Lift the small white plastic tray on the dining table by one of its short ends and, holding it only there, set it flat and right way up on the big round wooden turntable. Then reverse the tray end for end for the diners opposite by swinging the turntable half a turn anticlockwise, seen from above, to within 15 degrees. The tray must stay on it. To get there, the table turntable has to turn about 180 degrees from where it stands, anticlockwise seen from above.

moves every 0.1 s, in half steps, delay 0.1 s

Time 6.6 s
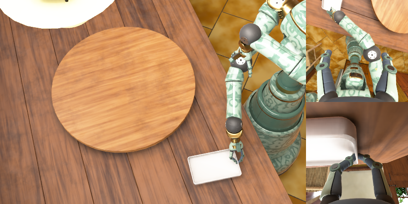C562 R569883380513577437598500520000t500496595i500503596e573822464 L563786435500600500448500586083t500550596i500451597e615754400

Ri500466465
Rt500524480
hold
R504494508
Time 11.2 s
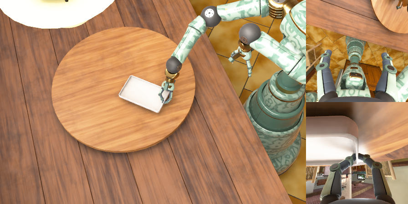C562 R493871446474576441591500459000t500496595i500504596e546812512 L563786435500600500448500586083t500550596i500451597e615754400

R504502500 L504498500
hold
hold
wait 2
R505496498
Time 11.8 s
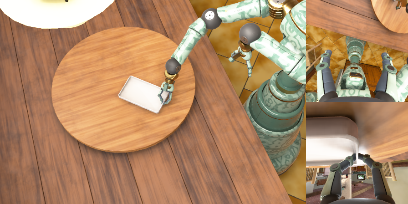C562 R493873446474576441591500459000t500496595i500504596e546813512 L563786435500600500448500586083t500550596i500451597e615754400

R506494496
hold
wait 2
Rt500514492i500478485
Rt500499500i500499500
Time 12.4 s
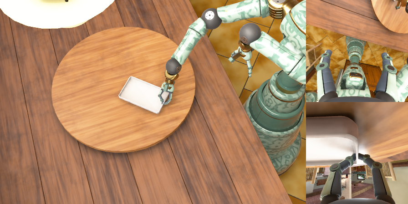C562 R494872445474576441591500459000t500496595i500504596e546813511 L563786435500600500448500586083t500550596i500451597e615754400

Rt500498500i500502500
Rt500496500i500504500
Rt500494500i500507500
Rt500493500i500507500
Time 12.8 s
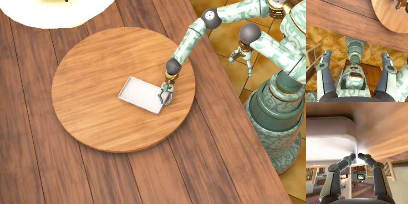C562 R494872445473576441591500459003t500492596i500507596e546813511 L563786435500600500448500586083t500550596i500451597e615754400

Rt500496500
hold
R504490501i500501500
R504474501e494480500
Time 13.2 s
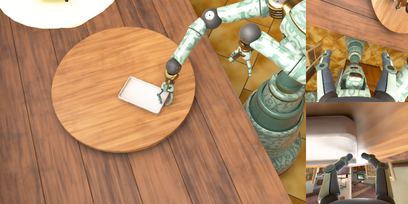C562 R494872445474576441591500459015t500487596i500513597e546813511 L563786435500600500448500586083t500550596i500451597e615754400

R514464492503506497500
R530462481509514493500
R541472477514522490500
R541486475517526489500
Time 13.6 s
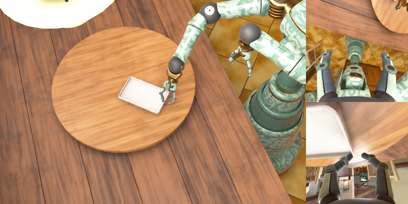C562 R498865442472581448587498450015t500487596i500513597e544801510 L563786435500600500448500586083t500550596i500451597e615754400

R539494474516530487500
R539498476516532487500
R539502476518530487500
R539508476518530487500
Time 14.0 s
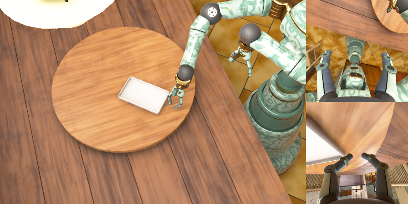C562 R506865437471589466574498432015t500487596i500513597e544795501 L563786435500600500448500586083t500550596i500451597e615754400

R533514480515528488500e508516456
R522524487512522490500
R511522493507514492500
hold
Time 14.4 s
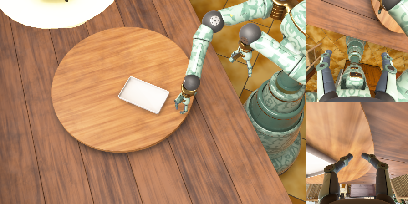C562 R510869434473594478562500421015t500487596i500513597e545798495 L563786435500600500448500586083t500550596i500451597e615754400

R504500501
hold
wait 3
R503500503
hold
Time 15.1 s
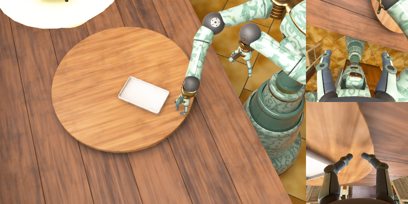C562 R510870434473594479561500421015t500487596i500513597e546799494 L563786435500600500448500586083t500550596i500451597e615754400

R501498503
hold
hold
R504510501
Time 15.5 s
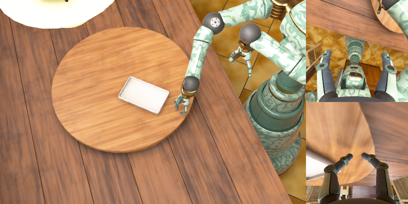C562 R510870434473594479561500421015t500487596i500513597e546799494 L563786435500600500448500586083t500550596i500451597e615754400

R504520501
R504522501
R505518504
R513512518t500500501
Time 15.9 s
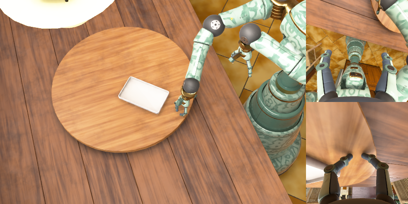C562 R510874434473594478561499421014t500487596i500513596e546802493 L564786435500600500448500586083t500550596i500451597e615754400

R523512536t500502500i500496499
R534512564t500507498i500489496e488492562
R542512588t500511495i500482492e488494585
R542510601t500510496e494498598
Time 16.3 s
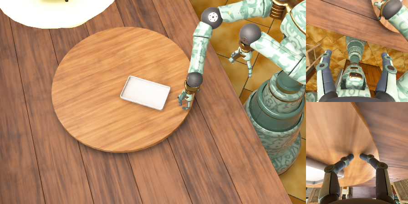C562 R515874444472594479561500421005t500491594i500507594e544799501 L563786435500600500448500586083t500550596i500451597e614754400

R536508605t500493504i500509504e503504606
R528504609t500490506
R520506612t500488506
R510508612t500487505i500509503e530508598
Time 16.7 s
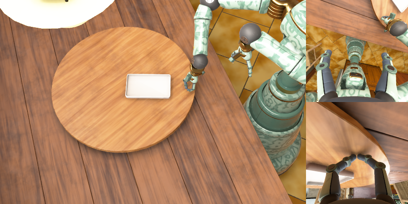C562 R521874470473594478561500421004t500493594i500507595e546798529 L564786435500600500448500586083t500550596i500451597e615754400

R499508613t500487505i500509503
R489510611t500487504i500509503
R480510610t500487504
R470512608t500487504i500508503
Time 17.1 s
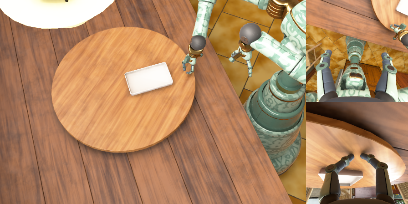C562 R519874493473594478561500421011t500489595i500511596e555797548 L564786435500600500448500586083t500550596i500451597e614754400

R463512606t500487504
R455512603
R449512598i500507502
R442514594
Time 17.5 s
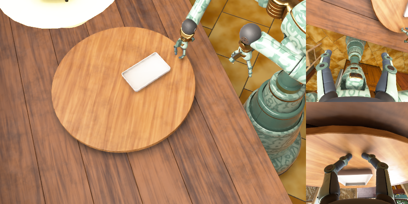C562 R508873514472594479561500421018t500485597i500514597e561797556 L564786435500600500448500586083t500550596i500451597e614754400

R435514589
R430514581t500493502i500504501
R429514570i500503501
R444514552t500495501i500502501
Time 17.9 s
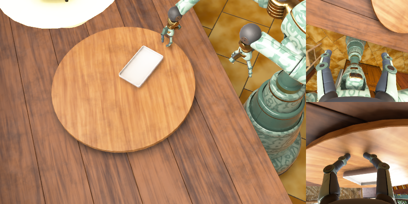C562 R492873531472594479561501421023t500482598i500516597e557800551 L564786435500600500448500586083t500550596i500451597e614754400

R464514534t500497501i500501501
R486514516t500499501
Rt500500501i500500501
Rt500502500
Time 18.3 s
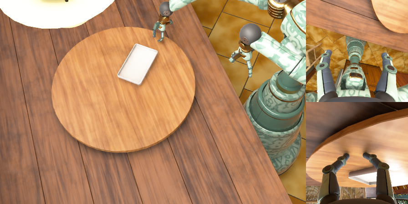C562 R487873535472594479561501421023t500481598i500515597e555803547 L564786435500600500448500586083t500550596i500451597e614754400

Rt500502500i500499500
R506512502t500503500
R507496498t500504500i500498500
R510478489t500504500i500496500
R514464456t500504499
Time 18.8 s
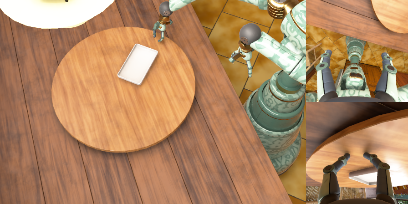C562 R487873535473594479561500421020t500484598i500515597e555802548 L563786435501600500448500586083t500550596i500451597e614754400

R522464423i500498499
R527478403
R527490397e486484480
R528496395e480486469
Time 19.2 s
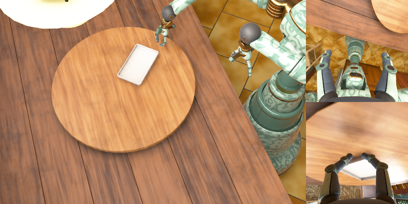C562 R491867518473594479561500421014t500487597i500512597e555797548 L563786435500600500448500586083t500550596i500451597e615754400

R528498395e473492458
R528498395e473492452
R527498397
R527498397
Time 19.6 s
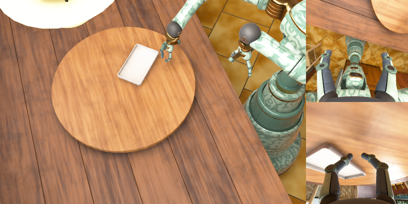C562 R496867498473594479561500421014t500487597i500512596e551795542 L563786435500600500448500586083t500550596i500451597e615754400

R528498395
R527498397
R527498397e480500422
R528498395e484498415
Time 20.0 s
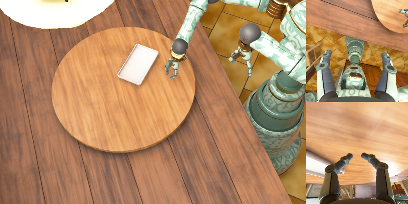C562 R502867472473594479561500421014t500487597i500512596e545795524 L563786435500600500448500586083t500550596i500451597e615754400

R526498395
R527498397
R527500399
R524512407
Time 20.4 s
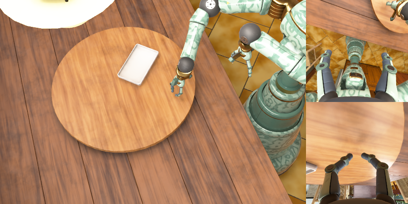C562 R506867452473594479561500421014t500487597i500512596e543796511 L563786435500600500448500586083t500550596i500451597e615754400

R522526418
R516532451
R510530485
R512518513
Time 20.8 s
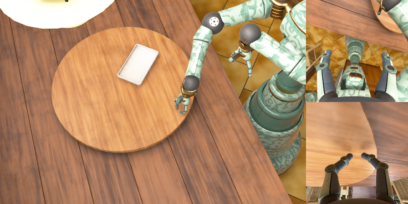C562 R510872435473594479561500421014t500487597i500512596e546802495 L563786435500600500448500586083t500550596i500451597e615754400

R521508536t500499500e492488527
R533508566
R540508587i500501501
R539508602t500498501e494496596
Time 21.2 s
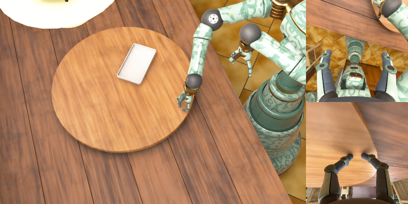C562 R515874444473594478561500421013t500488595i500512596e544798506 L564786435500600500448500586083t500550596i500451597e615754400

R532508608e503502606
R525508612t500497502e512502605
R516508613i500502502e522508606
R508508612i500503502
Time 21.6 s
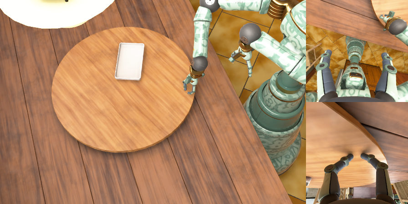C562 R521874464473594478561500421012t500488595i500511596e545798524 L563786435500600500448500586083t500550596i500451597e614754400

R501508613t500496502
R491508612i500504502
R482508611
R473508607t500495502
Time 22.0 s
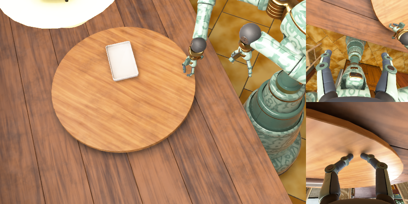C562 R520874487473594478561500421012t500488596i500511596e552797544 L563786435500600500448500586083t500550596i500451597e614754400

R465508605i500504502
R458508602i500505502
R450508599t500495502
R442510594
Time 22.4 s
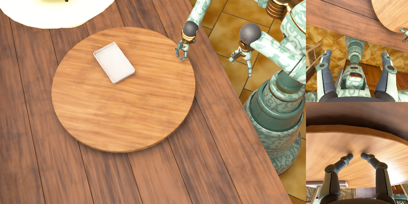C562 R512874509473594479561500421013t500488596i500512597e560797555 L563786435500600500448500586083t500550596i500451597e614754400

R436510587
R430510579t500495502
R431510570i500505502
R444510552
